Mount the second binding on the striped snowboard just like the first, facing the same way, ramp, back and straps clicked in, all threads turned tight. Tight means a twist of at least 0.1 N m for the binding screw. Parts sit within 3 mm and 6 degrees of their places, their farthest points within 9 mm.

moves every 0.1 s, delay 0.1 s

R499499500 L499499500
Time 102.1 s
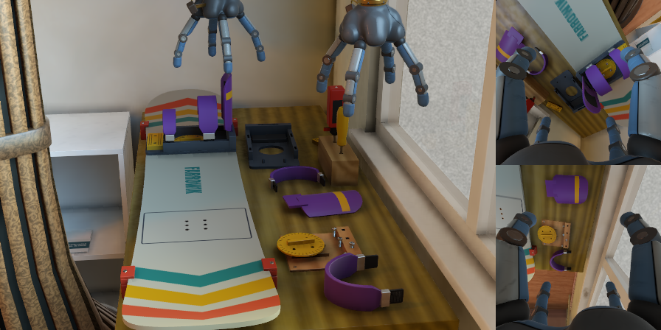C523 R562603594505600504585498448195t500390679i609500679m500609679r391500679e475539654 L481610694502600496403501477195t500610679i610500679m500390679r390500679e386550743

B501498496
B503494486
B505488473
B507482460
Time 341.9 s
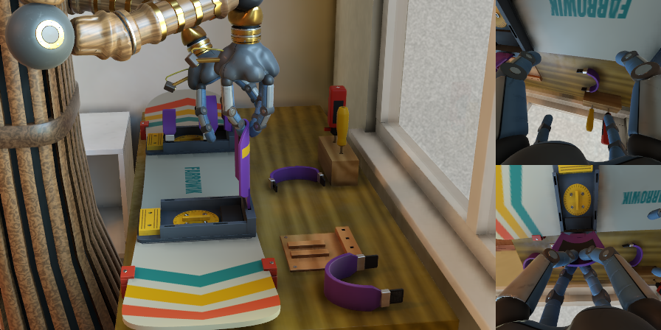C523 R499622593500600500567500575008t500487679i516500678m499514680r485501679e414561534 L491641660543588481431546556183t500602680i600500680m500399681r399500681e362555697

R499502501t498508495 Lt500497500i498500499m500502499r501500499
Rt498508495 Lt500497500i495500501m500505501r505500501
R499502500t498509495 Lt500488502i481500503m500519503r519500503
Rt498509496 Lt500500499i500501500m499500500r500500499
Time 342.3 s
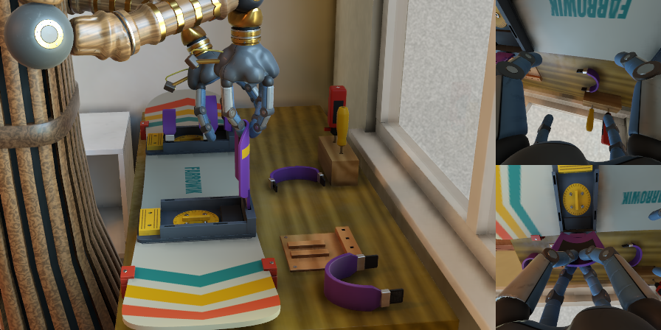C523 R499623594500600500567500575008t500487679i515500678m499514679r485501679e414561534 L491641660543588481431546556171t500596680i594500680m500406680r406500681e362555697

Rt498509496 Lt500494501i490500501m500510501r509500501
Rt498509495r515496491 Lt500505499i509500498m500492498r492500498
Rt498509495 Lt500501499i503500498m500497498r498500498
R499500501t498509495i496504498 Lt500501499i504500499m500496499r497500499
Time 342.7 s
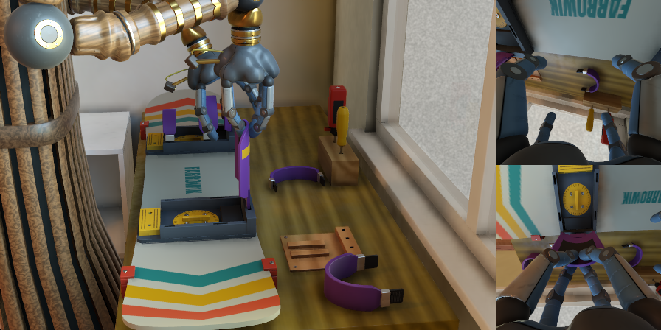C523 R499622594500600500567500575008t500487679i516500678m499514679r485501679e414561534 L491641660543588481431546556171t500596679i594500679m500405679r406500679e362555697

R499498501t498509495 Lt500493501i491500501m500509501r509500501
R499497501t498509495 Lt500497500i499500500m500501500r501500500
R499496500t498509495 Lt500494500i495500500m500504500r505500500
R499496500t498509495 Lt500490500i488500501m500512501r513500501
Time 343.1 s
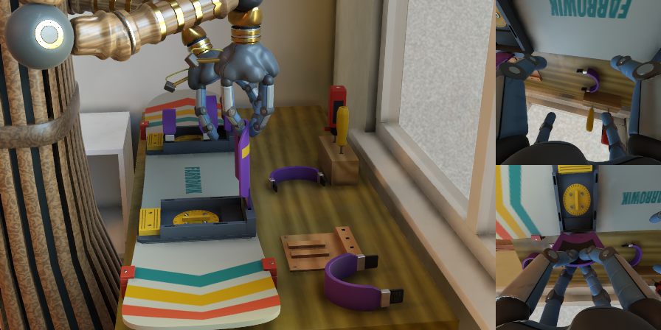C523 R499621594500600500567500575008t500487679i516500678m499514679r485501679e414561534 L491641660543588481431546556159t500589680i589500680m500410680r411500680e362555697

Rt498509495 Lt500500499i499500500m500501500r502500500
Rt498509495 Lt500506499i506500499m500495499r494500499
Rt498509495
Rt498509495 Lt500498500i500500499m500500499r501500499
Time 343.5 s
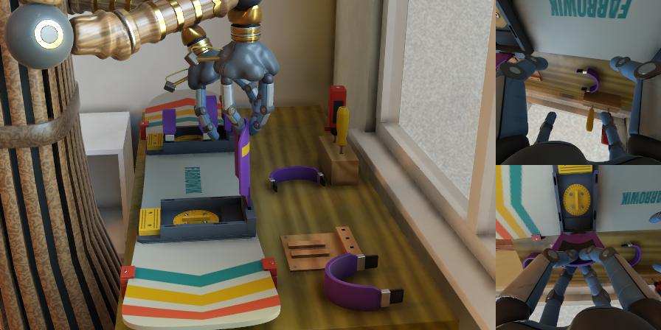C523 R499621594500600500567500575008t500487679i516500678m499514679r485501679e414561534 L491641660543588481431546556164t500592679i591500679m500409679r409500679e362555697

R500501500t498509495 Lt500491500i492500499m500508499
R500502500t498509495 Lt500494500i501500500m500499500r500500499
R500502500t498509495 Lt500491500i494500501m500506501r507500501
R499502500t498509495 Lt500502500i497500500m500503500r502500500
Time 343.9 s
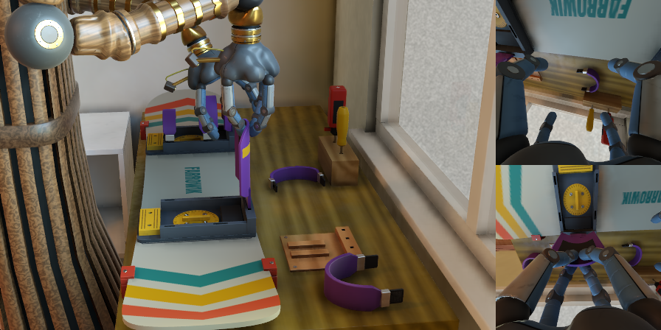C523 R499622593500600500567500575008t500487679i516500678m499514679r485501679e414561534 L491641660543588481431546556152t500584679i588500679m500412679r413500679e362555697

R499502500t498509495 Lt500501500i497500499m500503499r505500500
R499502501t498509495 Lt500499500i497500500m500503500
R499502501t498509495 Lt500494500i491500500m500508500r509500500
Rt498509495 Lt500485500i478500500m500522500r522500500
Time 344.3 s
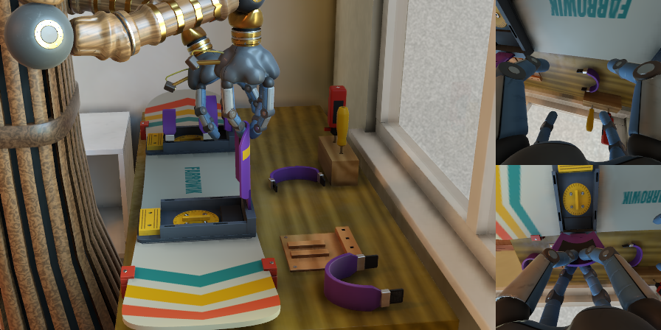C523 R499623594500600500567500575008t500487679i516500678m499514679r485501679e414561534 L491641660543588481431546556143t500582679i581500679m500419679r419500679e362555697

R499500500t498509495 Lt500501500i499500500m500502500r502500500
Rt498509495 Lt500505500i508500500m500493500r493500500
Rt498509495 Lt500507500
Rt498509495r515495491
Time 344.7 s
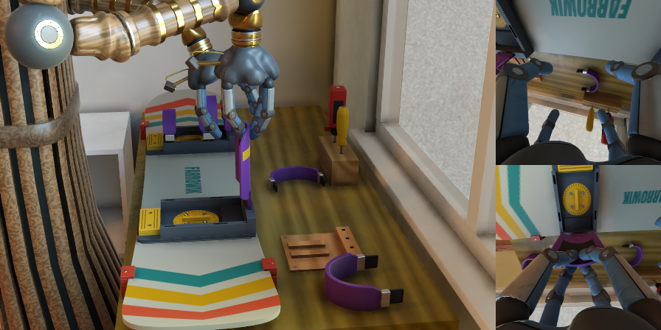C523 R499623594500600500567500575008t500487679i516500678m499514679r485501679e414561534 L491641660543588481431546556142t500581679i580500679m500420679r421500679e362555697

R499500500t498512493i491505495m500479487r521496487
R499502500t498522486i477505485m500465475r533496476
R499504500t498532476i463504471m500453459r546497460
R499507500t498532476i463504471m500453458r546496459
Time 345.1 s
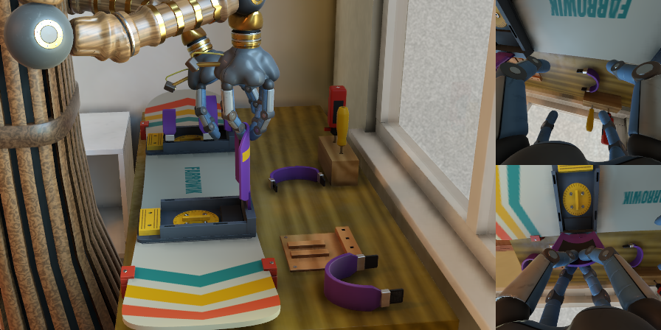C523 R499625593500600500567500575005t500488678i513499677m498513679r486501678e414561534 L491641660543588481431546556143t500582679i582500679m500419679r419500679e362555697

R499509501t497531476i465505472 Lr499500500
R499510501t497531477
R499509500t497531477
R500507500t497531477i466506473
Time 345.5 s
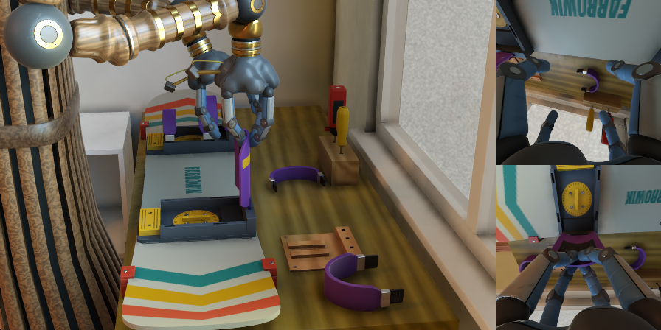C523 R499629593500600500567500575004t500488678i513499676m498512678r486501678e414561534 L491641660543588481431546556143t500581679i582500679m500419679r419500679e362555697

R499506500t497531476m502454458
R499507500t497531476
R499509500t497531477
R499510499i462501468m502456462r543499464
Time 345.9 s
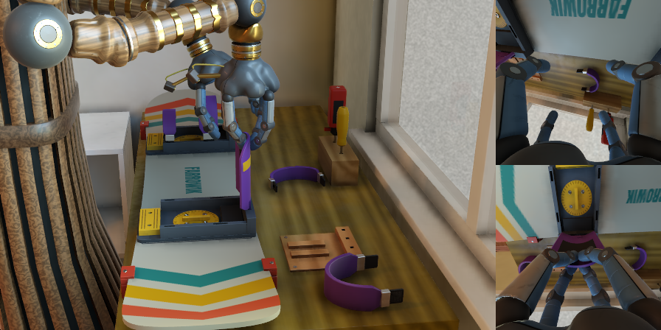C523 R499630594501600500567500575004t500489678i513499676m498512678r486501678e414561534 L491640660543588481431546556143t500581679i582500679m500419679r419500679e362555697

R499511499
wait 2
R499510499 Lt500495500i496500500m500504500r504500500
R499507499
R499504499e502499496 Li496500500r504500500
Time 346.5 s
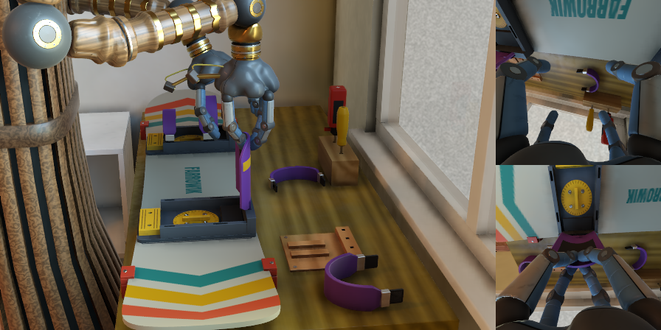C523 R499630594501600500567500574004t500489678i512498676m498512678r486502678e413561534 L491641661543588481431546556137t500578679i579500679m500421679r421500679e362555697

R499501500 Li496500500m500504500r505500500
R499499500 Lt500499500i496500500m500504500
R499497500 Lt500499500i496500500m500504500
Lt500497500r502500500
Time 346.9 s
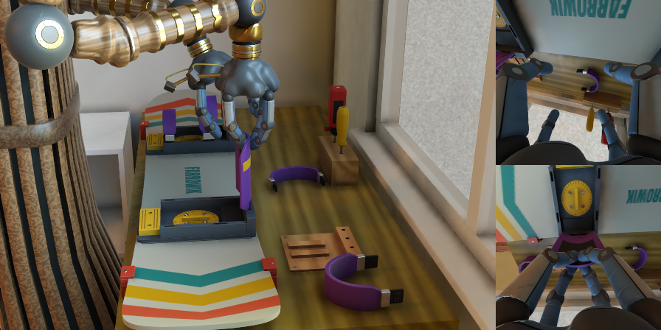C523 R499630594500600500567500574004t500489678i512498676m498513678r486502678e414561534 L491641660543588481431546556131t500576679i575500679m500426679r425500679e362555697

Lt500498500i496500500m500504500r505500500
Lt500491500i486500499m500514499r515500499
Lt500498500i497500500m500503500r503500500
Rt500524483i471502478m501464473r534499474 Lt500499500i499500500m500501500r501500500
R498498500t500509495i489501494m501487493r513499493 Lt500496500i498500500m500502500r502500500
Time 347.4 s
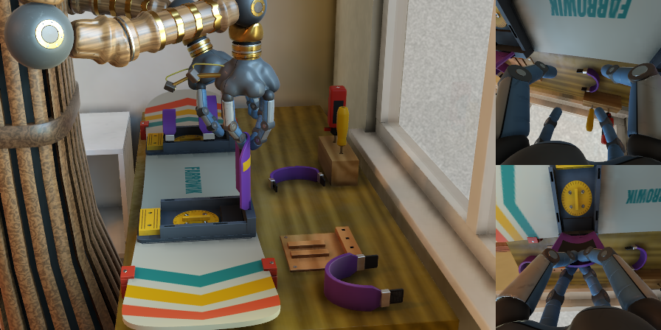C523 R499630594500600500567500574005t500488678i512498676m498513679r486502678e414561534 L491640660543588481431546556119t500571679i568500679m500432679r433500679e362555697

R498499500t500499500i501500500m500501500r499500500 Li495500500m500505500r505500500
R499500500t500499500 Lt500495500
Rt500499499i501500499m500501499r499500499 Lt500499500i499500500m500501500r501500500
Rt500498499i502500499m501501499r499499499 Lt500494499i492500499m500508499r508500499
Rt500493499i506501500m501506499r495499499 Lt500497500i499500500m500501500r501500500
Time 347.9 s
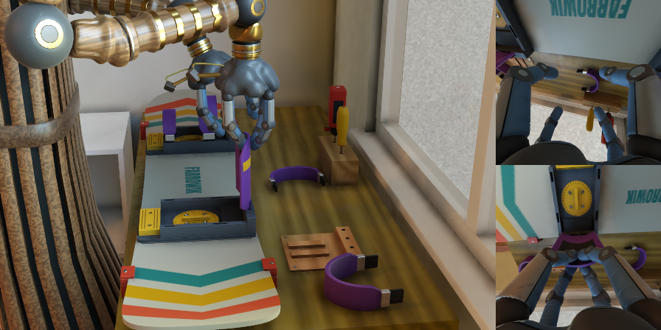C523 R499630594500600500567500575010t500486678i514498676m497516679r483502678e414561533 L491640660543588481431546556110t500566679i564500679m500436679r437500679e362555697

Rt500487501i514502502m502512500r489498500 Lt500495499i493500499m500507499r506500499
Rm502511500 Lt500500501i502500500m500497500r497500500
Rt500495501i507501502m501506501r495499501 Lt500501500
Ri501501501 Lt500501500
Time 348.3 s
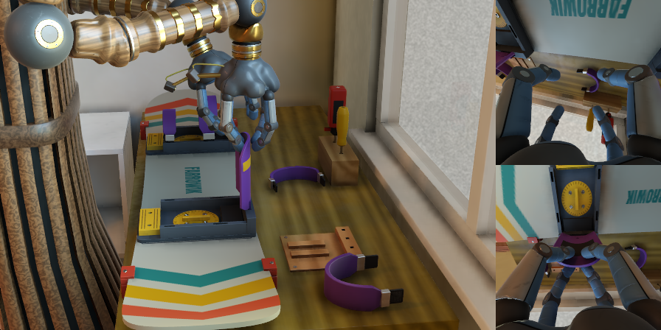C523 R499630593500600500567500575033t500474679i527500678m499526678r473501678e414561533 L491641660543588481431546556103t500562679i560500678m500439679r439500678e362555697

hold
Ri499500501
R499499500 Lt500497500i498500500m500503500r502500500
R499496500m501500500 Lt500492500i492500500m500508500r508500500
R499492500 Lt500488500i488500500m500512500r511500500
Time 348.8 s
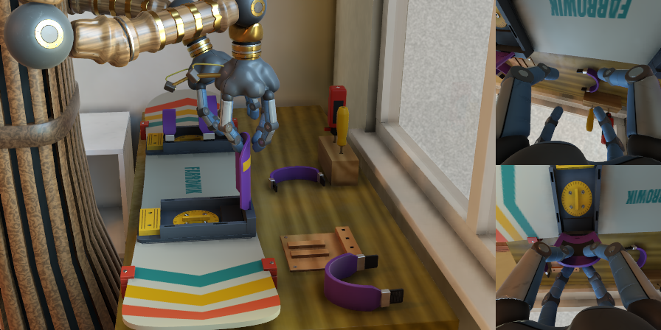C523 R499629593500600500567500575033t500474679i526500679m500526679r474500679e414561533 L491641660543588481431546556099t500559679i559500679m500440679r440500678e362555697

R499486500 Lt500488500i488500500m500512500r511500500
R499481501 Lt500488500i489500500m500512500r511500500
R500479500500501499500 Lt500488500i489500500m500512500r511500500
R501479498500502497500 Lt500488500i489500500m500512500r511500500
